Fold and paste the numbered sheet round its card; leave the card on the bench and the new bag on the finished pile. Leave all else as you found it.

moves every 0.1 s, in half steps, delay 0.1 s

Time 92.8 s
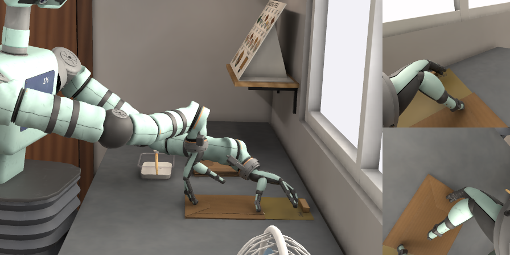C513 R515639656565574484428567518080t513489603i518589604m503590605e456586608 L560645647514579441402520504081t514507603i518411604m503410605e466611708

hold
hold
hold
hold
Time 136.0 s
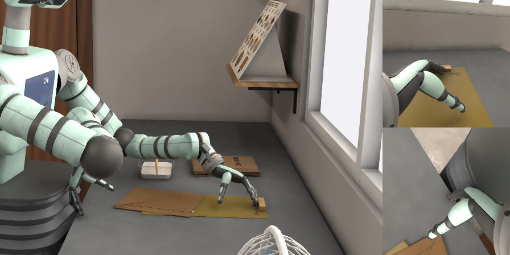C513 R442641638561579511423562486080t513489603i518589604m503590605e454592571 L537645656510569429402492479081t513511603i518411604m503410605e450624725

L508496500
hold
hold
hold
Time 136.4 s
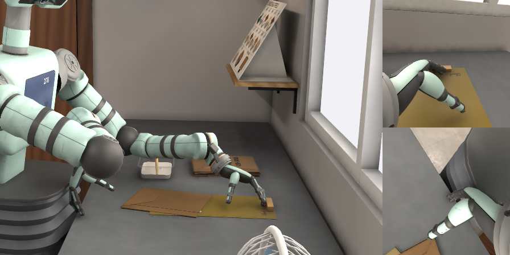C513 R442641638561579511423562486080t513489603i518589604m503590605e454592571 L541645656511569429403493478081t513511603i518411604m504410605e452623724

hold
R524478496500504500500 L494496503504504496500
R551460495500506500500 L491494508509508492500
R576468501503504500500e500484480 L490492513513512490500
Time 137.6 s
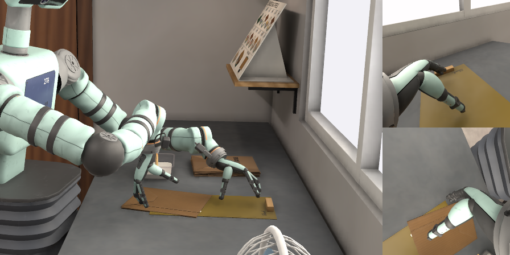C513 R486635640560578518423562487080t513489603i518589604m503590605e455590570 L537643663510581443401513502081t513511603i518411604m504410605e452618735

R600498508504496496500e507508550 L489492514514514489500
R600498508504496496500 L489492514514514489500
R598500508506494497500 L487494513513516490500
R582506506504494496500 L489500514511512492500
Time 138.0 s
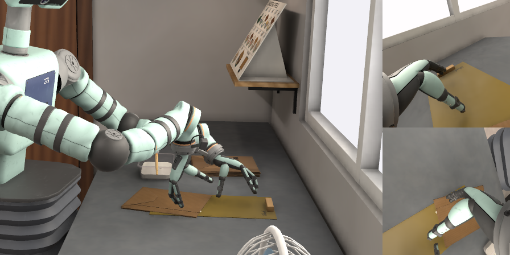C513 R509635642559577523423563487080t513489603i518589604m503590605e457590581 L535642666511586451403521515081t513511603i518411604m504410605e452615740

R561514505 L487506513509508494500
R534520500501498496500 L487510510
R510524499 L487510507
R499514499 L477504503
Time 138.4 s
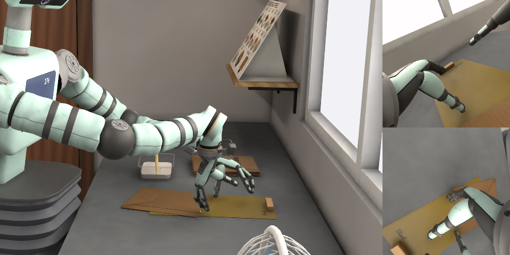C513 R523639644559576527424564486080t513489603i518589604m503590605e458588593 L533644669512589455406524523081t513511603i518411604m504410605e450614744

L466500503
R497500497i500501500 L460498505
L458498505
L459498504
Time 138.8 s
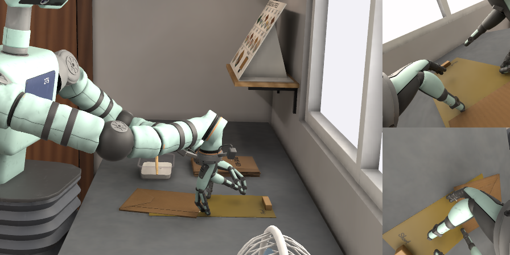C513 R523641644560576527425564486080t513489603i517588604m503590605e458589593 L527645671512589455406524523081t513510604i518411604m504410605e446615747

L459496504
Ri501502499 L460498503
L463498503t500502499
Ri501503499 L477498503
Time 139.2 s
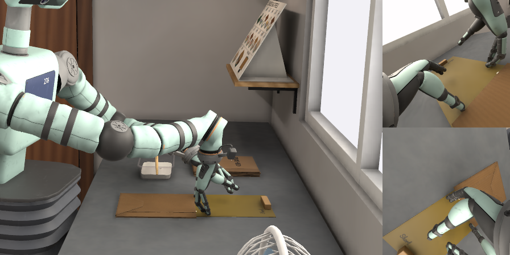C513 R523641643560576527425564486080t513489603i517588605m503589605e458589593 L518645672512589455406524523081t513509604i518411604m504410605e440617750

Rm500501500 Lt499503499
hold
Ri500504499 Lt498504499
R494496497500502500500
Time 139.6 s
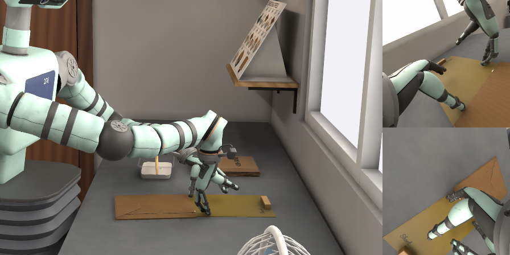C513 R523641644560576527425564486080t513489603i518588605m503589605e458589593 L515645672512589455406524523081t514510604i518411604m504410605e438618751

R482480490497504500500 L501494496499500499500
R463462480494506497500i501504499 L504490493497500497500
R435470474494508497500i500501500 L507486490t500499500
R411486470494508500500i500499500 L509486486497498497500
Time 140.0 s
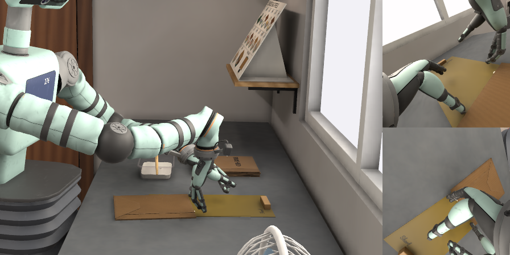C513 R520637641561576523425564487080t513489603i518590604m503590605e458589588 L516645672512588455406525522081t512513603i518411604m504410605e438618751

R400496470494506500500 L507490482t501498501
R397500470493506501500 L506494477
R397500470493508501500 L503496477
R401500471493508501500i500503499 L500498477
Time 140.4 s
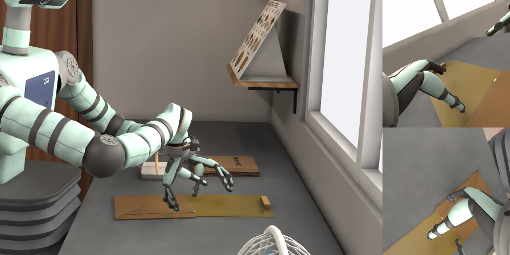C513 R500636635563576517425565488080t513489603i518586605m503590605e454592571 L518643668513587453406526521081t513511603i518411604m504410605e440619748

R407502474494506500500 L499500479
R418506477496506501500 L499502484
R448518487 L497504489
R476526498 L493506493
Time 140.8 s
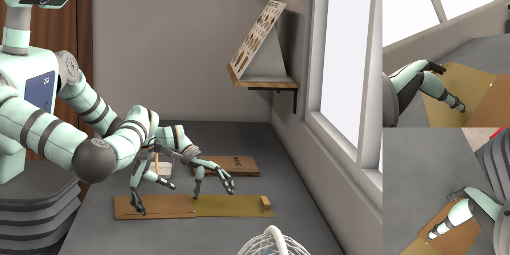C513 R480637629564576510425565489080t513489603i518588605m503590605e451592561 L519644664513587453406526521081t513510603i518411604m504410605e441621744

R472518505 L476504498
R455504505 L458498500499502499500
R445496507 L446494497
R441498508e499506504 L443496497497502500500
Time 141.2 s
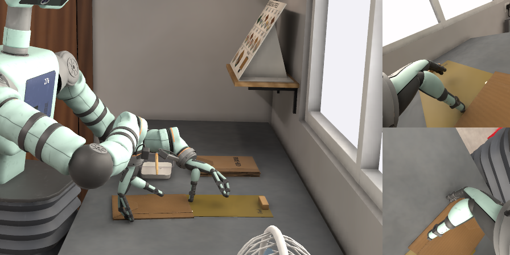C513 R473641630564576510424565489080t513489603i518588605m503590605e450594560 L514645663514587453406526522081t513510603i518411604m504410605e438623745

R441498508e499506504 L443498497
R442498507e500504506 L445498498500502500500
R443498505e503502509 L446498497499504499500
R442498507e503502511 L446498497
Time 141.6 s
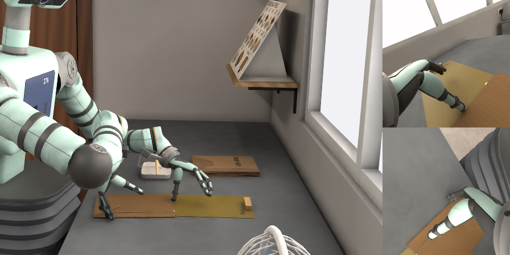C513 R460641631564576510425565489080t513489603i518588605m503590605e450595561 L502645663513587452406527522081t513510604i518411604m504410605e429625747

R442498507e504500516 L443498497497502500500t499502499
R442498507e506502517 L443500497497502500500
R445498507e506504517 L449498497
R453492504e506498517 L458494497499502501500
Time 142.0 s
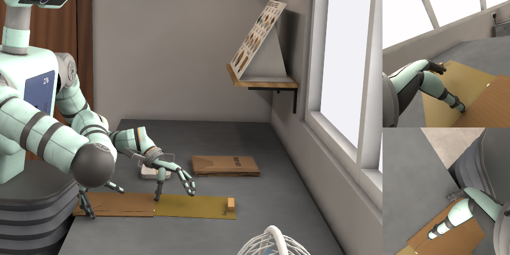C513 R448641633564576510425565489080t513489603i518588605m503590605e451595564 L490645662513586450407528524081t513511603i518411604m504410605e420627749

R476472496e511478506 L482474498499500507500
R496450487e516456493 L506452500497496511500
R507442484e516448487 L517444500497496514500t500499501
R507448484e511452489 L517448500497496514500
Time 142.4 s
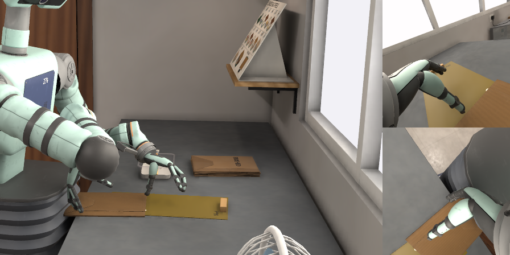C513 R442635632564576510424565489080t513489603i518588605m503590605e453590565 L486640662509586449405524522081t512511603i518411604m504410605e420627750

R503468492e506470492 L508468500
Re501490499
L496496499500500500500
hold
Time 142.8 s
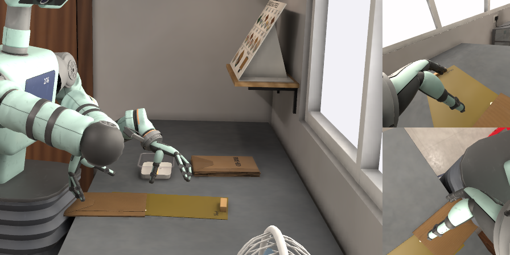C513 R443628631564577510424564489080t513489603i518588605m503590605e455583564 L488633662505585448404518520081t512510603i518411604m504410605e426625750

R501498501500498500500t500503501i500497501m500497500
R511496517504488496500t500508501i500491501m500492500
R520496537509476492500t500511501i500488500m500488500
R524496550511466489500t500512500m500488500
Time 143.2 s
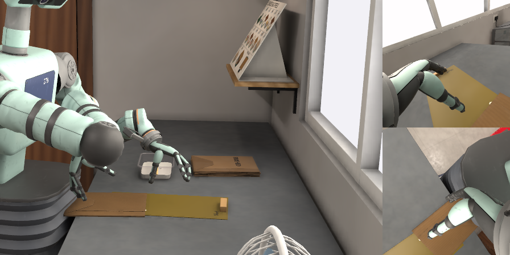C513 R444628632564576513425565487080t513493604i518584606m503586605e455584565 L488633662505585448404518520081t512510603i518411604m504410605e427625750

R526496555513460487500t500511500i500496498m500488500e489548517
R524498552513458485500t500512500i500494499m500488500e483556514
R518500547514458483500t500513500i500489500m500488500e480554511 L499496499
R514500545513458482500t500512500i500488500m500488500e477554508
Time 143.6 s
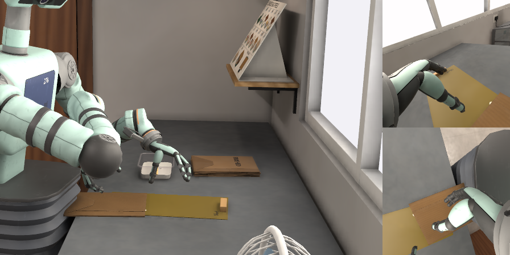C513 R450628645563568537437573473052t513507605i518573605m503571605e453593569 L488633662505585448404518520081t512510603i518411604m504410605e426625750

R511502543511458480500t500510500i500489500m500495500e473554510
R505504537510460479500t500503500i500495500m500495500e470554504
R498506533510460479500t500503500i500496500
R496506524509468480500t500506499i500496499m500496499
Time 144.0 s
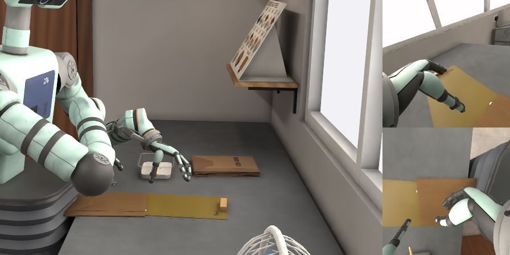C513 R453629655556556561458583463028t513519605i518560605m503561605e448604571 L488633662505585448404518520081t512510603i518411604m504410605e427625750

R496504516507476484500t500501500i500498500m500499500
R496500507504486493500t500507498i500495499m500497499
Rt500499500i500501500m500500501
Rm500501500
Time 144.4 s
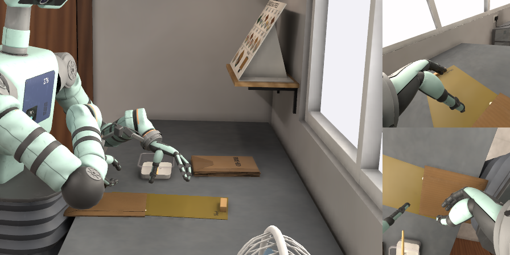C513 R452630659549547574474588461021t513523604i518556605m504557605e444609571 L488633662505585448404518520081t512510603i518411604m504410605e427625750

Rm500501500
B499500499
B495497491
B487493475
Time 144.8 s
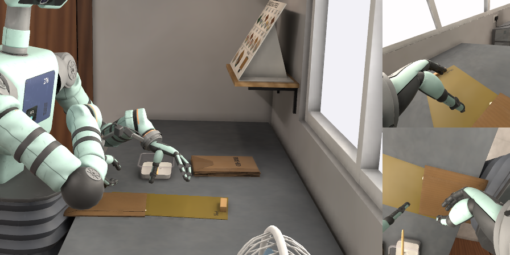C513 R452630659548547574474588461023t513522604i518558605m503557605e444610570 L488633662505585448404518520081t512510603i518411604m504410605e427625750

B477488458
B469485445
R490494496500500497500 B465483438
B464482435
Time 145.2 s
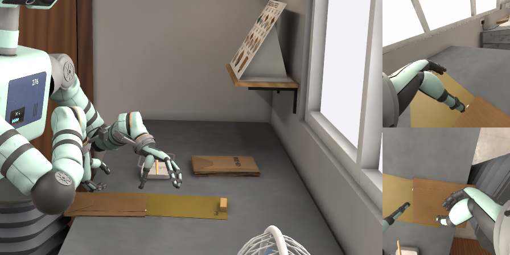C513 R443630648557547568469588464023t513522604i518558605m503557605e425610561 L479633647498585448407517531081t512510603i518411604m504410605e428625741

B466483439
B472486448
B480490462
B488494479
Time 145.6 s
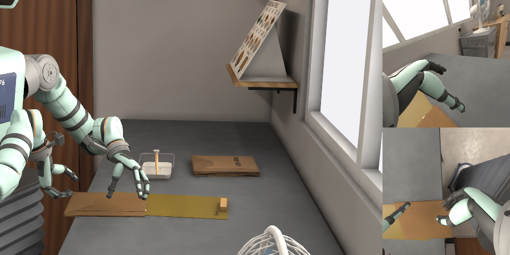C513 R425629632568547556464588470023t513522604i518558605m503557605e392609550 L460633624489585449414518548081t512510603i518411604m504410605e428625726

hold
hold
hold
hold
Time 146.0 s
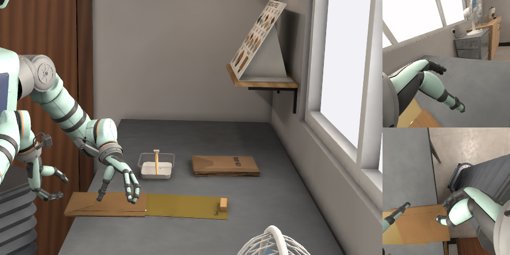C513 R422630629570547553463588471023t513522604i518558605m503557605e385610548 L457633620487585449416518551081t512510603i518411604m504410605e428625723

hold
hold
hold
hold
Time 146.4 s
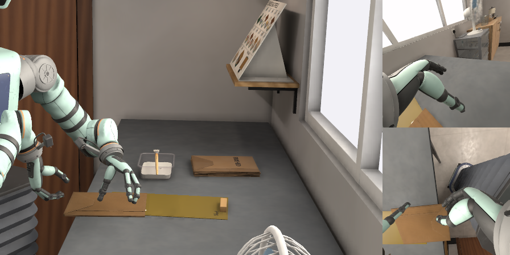C513 R422630629570547553463588471023t513522604i518558605m503557605e385609548 L457633621487585449416518551081t512510603i518411604m504410605e427625723

R501524496 L524502519497492503500
R503548494500502500500 L549506539496484504500
R499554496 L565506549496480507500
R497552497500502500500e462534501 L575510556494476508500
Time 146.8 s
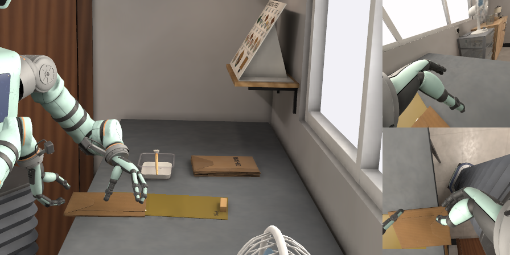C513 R423635629570547553462588472023t513522604i518558605m503557605e382613548 L462634625488584447413517546081t512510603i518411604m504410605e426623727

R499550499e466530503 L579510557494476508500
R499544501e473524504 L577510559496476507500
R499534510 L577510559494474506500
R501522521 L579510557493474507500
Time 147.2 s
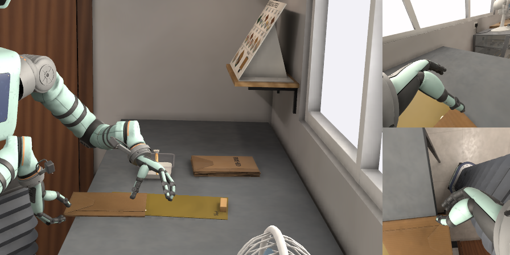C513 R423647629571547553462588472023t513522604i518558605m503557605e375619549 L480636637492581442405512529081t512510603i518411604m504410605e426619733

R503510528 L579510557494474508500
R503502534 L576510557494474508500
R503496534 L573514554494476508500
R503496531 L566516547494478511500
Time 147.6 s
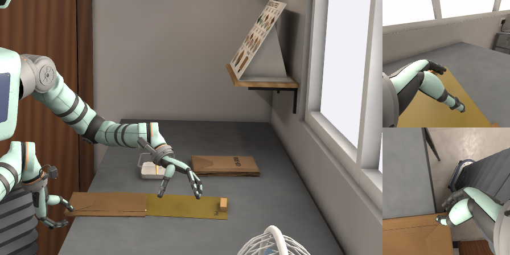C513 R424650635571547553462588472023t513522604i518558605m503557605e376621555 L498639650499578437401506510081t512510603i518411604m504410605e426617735

R501496518 L542520529493484516500
L520524511491492517500
L506514503494496511500
R496498499
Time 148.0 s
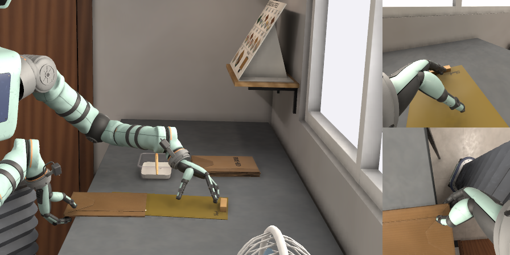C513 R425650639571547552462588472023t513522604i518558605m503557605e379622558 L508645656497574432400495499081t512510603i518411604m504410605e429615734

L496498499500500500500
hold
L499496499
Rt500502500i500499500m500498500
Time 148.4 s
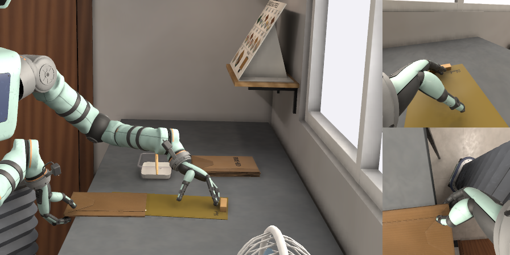C513 R424650639571547553462588472023t513522604i518558605m503557605e378622558 L508645656496573432400493498081t512510603i518411604m504410605e429615734

Rt500505500i500497500m500496500 L497496500
Rm500496500
Rt500504500i500497500m500495500
Rt500503500i500497500m500496500
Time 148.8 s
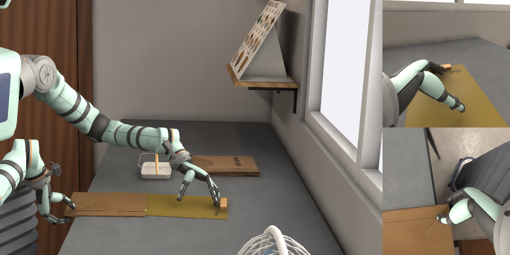C513 R424650639571547553462588472017t513525604i518556605m504554605e378622558 L508645657496573432400493498081t512510603i518411604m504410605e430615734

Rt500503500i500497500m500495500
Rt500503500i500497500m500495500
Rt500503500i500496500m500495500
Rt500504500m500497500
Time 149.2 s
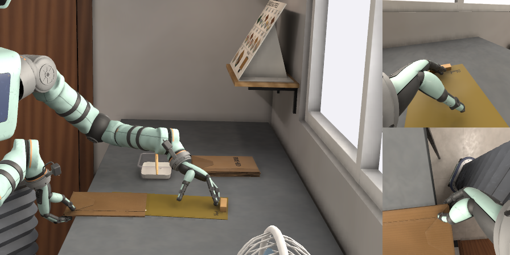C513 R424650639571547553462588472010t513528604i518553605m504549605e378622558 L508645657496573432400493498081t512510603i518411604m504410605e430615734

Rt500499500i500496500m500500499
Ri500496500m500501499
hold
Rt500505499i500499500m500498500
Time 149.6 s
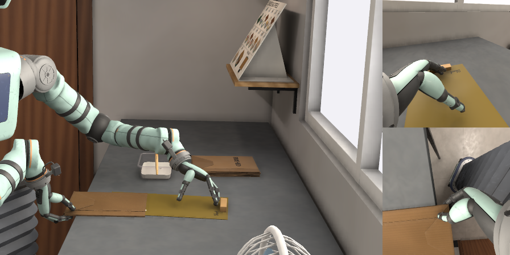C513 R424650639571547553462588472007t513529605i518549605m503548605e378622558 L508645657496573432400493498081t512510603i518411604m504410605e430615734

Rt501512497i500497498m500496499
hold
Ri500495498
Rt500510497i499494498m500496498
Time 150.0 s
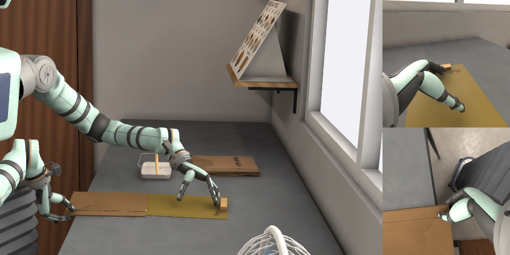C513 R424650639571547553462588472004t513531604i518548605m503548605e378622558 L508645657496573432400493498081t512510603i518411604m504410605e430615734

Rm500495498
Rt501511496i499493498
hold
hold
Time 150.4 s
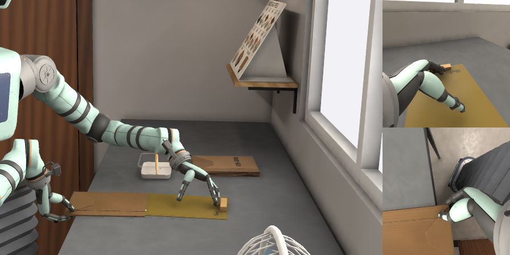C513 R424650639571547553462588472003t513531604i517548605m503547605e378622558 L508645657496573432400493498081t512510603i518411604m504410605e430615734

Rt501512496i500493497m501495498 L511496497500498500500
L525496497500496500500
Ri500493497 L531496497500494500500
Rt501513495m500494497 L533498499500492500500
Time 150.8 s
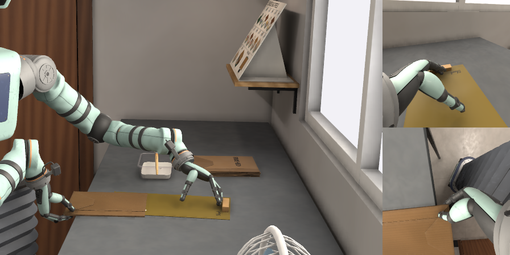C513 R424650639571547553462588472003t513531604i517547605m503547605e378622558 L511645656497573432400493497081t512510603i518411604m504411605e431615733

Ri500492497 L538498499499492499500
L545496497497490497500
L548496498499490499500
Rt500514495 L547496499499490499500
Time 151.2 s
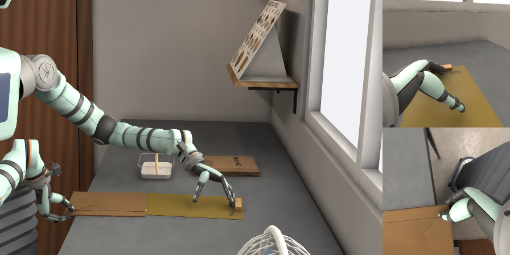C513 R424650639571547553462588472003t513531604i518547605m503547605e378622558 L520645656502572431401493491081t512510603i518411604m504411605e436616728

L547496499497490497500
Ri499491497 L548496498497490497500
L548496498499490499500
L548498500499490499500
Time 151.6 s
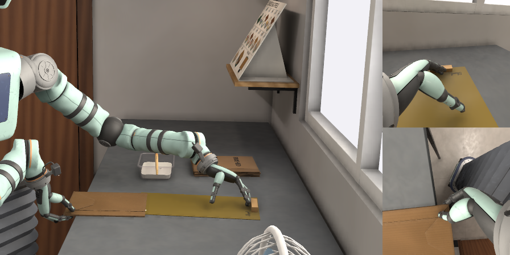C513 R424650639571547553462588472003t513531604i518547605m503547605e378622558 L532646656507571430402494484081t512510603i518411604m504411605e441615721

L545498500497490497500
L540496497497492497500
L523496497
L506494500501498499500
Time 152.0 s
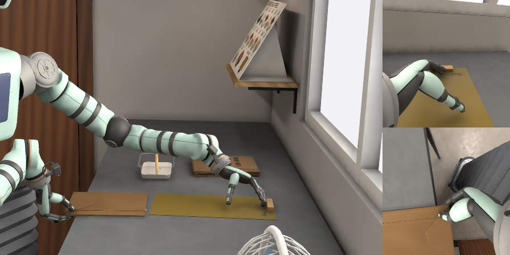C513 R424650639571547553462588472003t513531604i518547605m503547605e378622558 L541646655512569429403494478081t512510603i518411604m504411605e447613714

hold
hold
hold
hold
